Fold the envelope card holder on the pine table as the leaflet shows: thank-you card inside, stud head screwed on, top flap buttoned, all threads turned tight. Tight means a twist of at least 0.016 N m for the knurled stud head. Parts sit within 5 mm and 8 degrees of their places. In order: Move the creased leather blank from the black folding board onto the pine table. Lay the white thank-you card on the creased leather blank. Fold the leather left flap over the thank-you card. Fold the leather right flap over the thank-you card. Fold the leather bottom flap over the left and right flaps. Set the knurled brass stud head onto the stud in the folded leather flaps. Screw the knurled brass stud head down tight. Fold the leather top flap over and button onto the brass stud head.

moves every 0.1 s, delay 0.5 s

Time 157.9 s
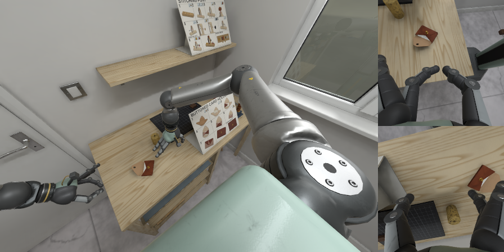C548 R478656352492600499415493448110t500435645i523603629m500562647r477600632e552558352 L403651294557576531547501412005t500512645i523398629m500490646r477397629e369589198 E465547

R486506487496521515500t500508500m500488500 L505516523504500499500
R487507488495521514500t500509500m500488500e513517494 L505516524504500500500
R488508489494522513500t500509500m500488500e509515495 L505517524505500501500
R489508489493522512500t500509500m500488500 L505518523505500501500
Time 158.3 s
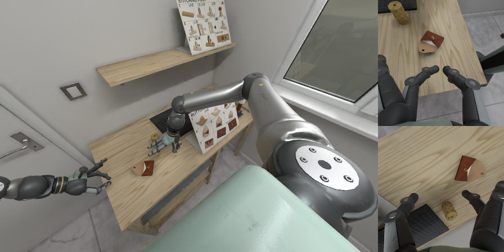C548 R470658347469595499409470471089t500443645i523603629m500550647r477600632e563565350 L404657305561571535546504411006t500513645i523398629m500489646r477397629e372594207 E465547

R490508489492522511500t500509500m500488500 L504517522504500501500
R490508490491522511500t500509500m500488500 L504517522504500502500
R490508491490522510500t500510500m500488500 L504515520504499503500
R490507491490522509500t500511500m500488500 L503512517503499503500
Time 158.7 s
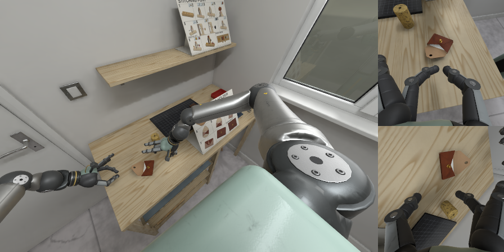C548 R463661342449586507414449503068t500450645i523603629m500536647r477600632e570573347 L406665316563568538545508411006t500513645i523398629m500489646r477397629e376598217 E465547

R491507491489522509500t500512500m500495500 L502509511502500502500
R492508491488521508500t500513500m500495500e493517495 L502505507502500501500
R491507493487521508500t500513500e492516496 L501502503
R491507493486521508500t500513500e492517495 L501500500
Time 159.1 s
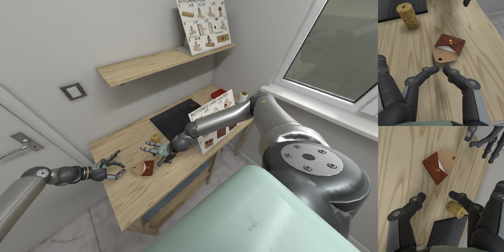C548 R458665338439578516431438537044t500460645i523603629m500522647r477600632e572581345 L408673326562566542545515412006t500513645i523398629m500489646r477397629e381601227 E465547

R492507492486520508500t500508499m500498499
R492507492486520508500t500506497i500499501m500490496r500502498
R492508493486519507500t500503500i500499500m500500499r500503497
R492508493486518507500t500504500m500502501
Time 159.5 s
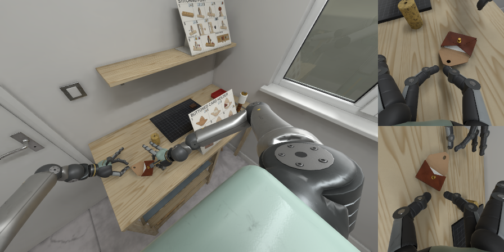C548 R453669335436572525460441570021t500474646i523603629m500512647r477600632e570591342 L409678333560566545544519413006t500513645i523398629m500489646r477397629e384603232 E465547

R493506494487516506500t500506498i500499501m500493497r500502498
R494505495490512505500t500514494i500498501m500480490r500499501e493509496
R496504496493509503500t500501500i500504496m500503501r500503497
R498502497495506502500
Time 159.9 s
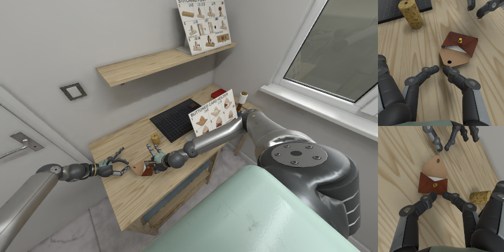C548 R450672333436571529488453588008t500483645i523603629m500509646r477600632e568597339 L409678333560566545545519413006t500513645i523398629m500489646r477397629e385603232 E465547

Rt500499502m500508503
R500500499r500503498
R500499499500500500500
Rr500504496
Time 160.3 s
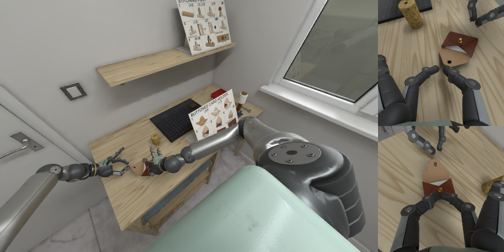C548 R447675330436570531514471595000t500489643i523599633m500503643r477599633e565603336 L409678333560566545545519413006t500513645i523398629m500489646r477397629e385603232 E465547

hold
R501500499r500502498
hold
R501502499
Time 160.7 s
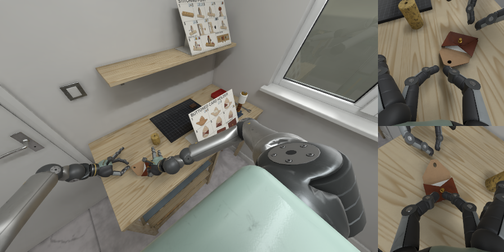C548 R446676330436571531520476595005t500488645i523602629m500510646r477599633e565604336 L409678333560566545545520413006t500513645i523398629m500489646r477397629e385603232 E465547

R501506498
R501512497
R501518497
R501518497 L500502498
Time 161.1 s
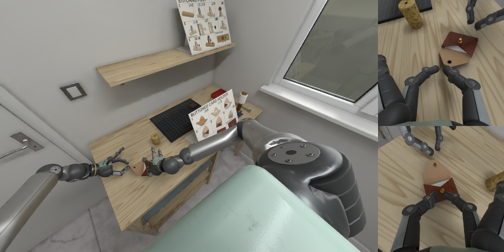C548 R446676330437571531520476595005t500488645i523603629m500510646r477602629e565604336 L409678333560566545545519413006t500513645i523398629m500489646r477397629e385603232 E465547

R501513498 L499507497
R501508499e496501500 L500513497500499500500
R501506500 L502518497
R501505500t500499500 L506513498
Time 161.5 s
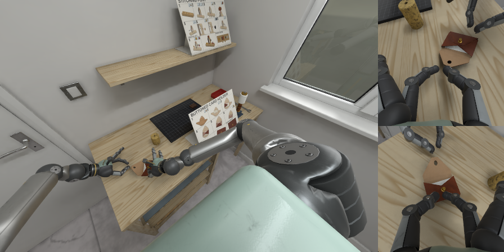C548 R446679329437571531520476595005t500488645i523603629m500510646r477603629e564606335 L409678333560566545545520413006t500513645i523398629m500489646r477397629e385603232 E465547

L512502501
Rt500497501 L514491503
L514484502
Rt500496502 L514482501
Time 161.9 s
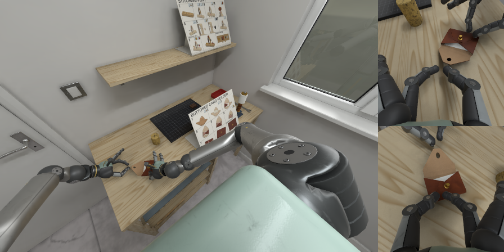C548 R446685329436571531520476595004t500489645i523603629m500510646r477603629e563608333 L409681332560566546545519413006t500513645i523398629m500489646r477397629e386604233 E465547

R502504501 L516483500
Rt500495502 L519487499499498500500
L522492499498496500500
Rt500494503 L523499498498494501500
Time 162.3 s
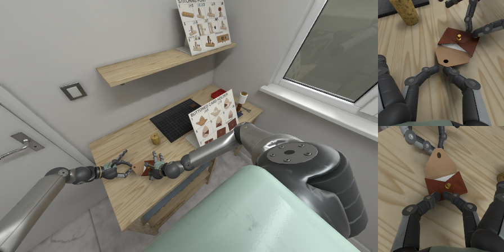C548 R446686329436570531520476595003t500490644i523603629m500510646r477603629e563608334 L413683333560566546545520413006t500513645i523398629m500489646r477397629e387606233 E465547

L522505497497493501500e503509491
Rt500494503 L520509496496492501500
Rt500494503 L517512497496493501500
Rt500493503 L514512498498495501500
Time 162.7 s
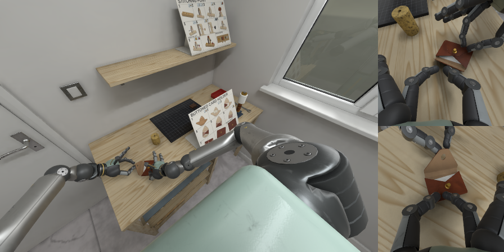C548 R446685329436570531520476595003t500490644i523603629m500510646r477603629e563608334 L420677333559566546546519414006t500513645i523398629m500489646r477397629e385607229 E465547

L509511499
Rt500493503 L506509499t500502501
L503506499
L501504499
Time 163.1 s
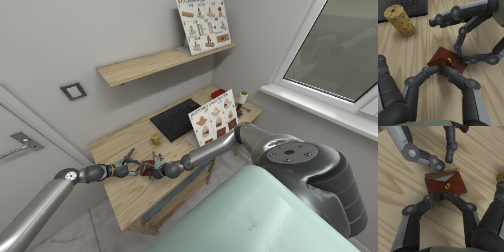C548 R446685329436570531520476595003t500489644i523603629m500510646r477603629e563608334 L429678332553569549555516418006t500512645i523398629m500489646r477397629e387611224 E465547

Rt500492503
Lt500503501
hold
hold
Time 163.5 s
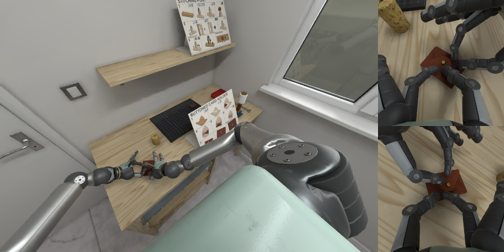C548 R446685329436570531520476595004t500489644i523603629m500510646r477603629e563608334 L433683332550571550558515420006t500512645i523398629m500489646r477397629e389614224 E465547

R501499500 L500496500
R502493499t500490503m500502500 L499490499t500506502m500498500
R506483494t500487502m500506500 L497481494t500508501m500495500
R511474488t500498500m500502500 L494474486t500502500m500498500
R517471480t500501498m500504500e514489503 L489470477t500503499m500496500
R521471476t500504498m500502500e516489502 L486470471t500500499m500499500
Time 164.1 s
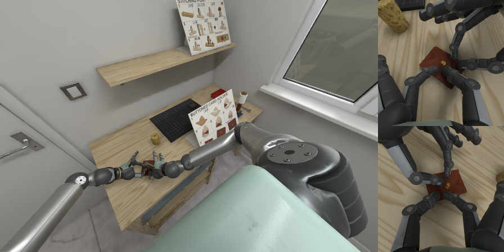C548 R446685329436570531520476595004t500489645i523603629m500510646r477603629e562608334 L433684332550571550558515420005t500512644i523398629m500489646r477397629e389614224 E465547

R521472476t500500498m500505500e516491500 L485472470t500504499m500495500
R520476477t500501499m500502500e514494499 L487475474t500501500m500498500
R515482484t500497499m500504500e510495500 L491482481t500504500m500495500
R509489490t500494500m500506500 L495489488t500507500m500493500
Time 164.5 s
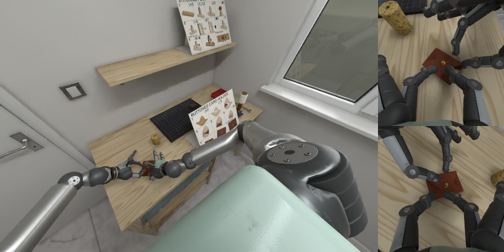C548 R450677325437571531520476595017t500479647i523603629m500514646r477603629e568605334 L431675327550571550558515420014t500518646i523398629m500486646r477397629e385611216 E465547

R504495495t500490500m500510500 L498494495t500510500m500490500
Rt500488500m500511500 Lt500512500m500489500
Rt500487500m500512500 Lt500512500m500488500
Rt500487500m500512500 L501500499t500513500m500488500
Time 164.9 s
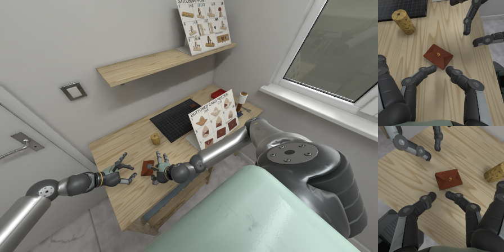C548 R458666316437571531520476595018t500481645i523603629m500517646r477603629e574602335 L425664316550571550558515420019t500519645i523398629m500482646r477397629e378606206 E465547

Rt500487500m500512500 Lt500512500m500489500
Rt500491500
hold
Lm500498500
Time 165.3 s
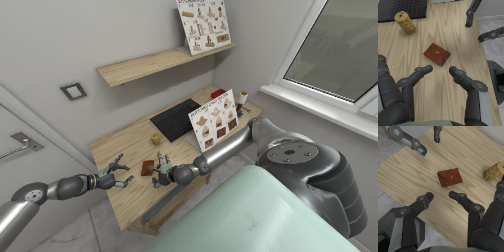C548 R460664314437571531520476595038t500472645i523603629m500527646r477603629e575601334 L424662314550571550558515420039t500529645i523398629m500472647r477397629e378605205 E465547

hold
R501499499
hold
hold
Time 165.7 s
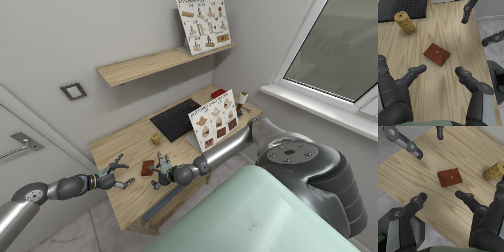C548 R460664314437571531520476595062t500459645i523603629m500539647r477603629e575601334 L424662314550571550558515420063t500541645i523398629m500461647r477397629e378605205 E465547

hold
hold
hold
hold
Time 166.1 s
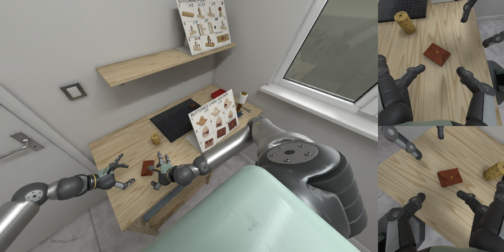C548 R460664314437571531520476595065t500458645i523603629m500540646r477603629e575601334 L424662314550571550558515420065t500542645i523398629m500460647r477397629e378605205 E465547

hold
hold
hold
hold
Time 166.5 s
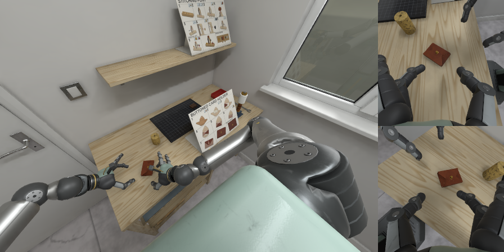C548 R460664314437571531520476595065t500458645i523603629m500540646r477603629e575601334 L424662314550571550558515420065t500542645i523398629m500460647r477397629e378605205 E465547

done
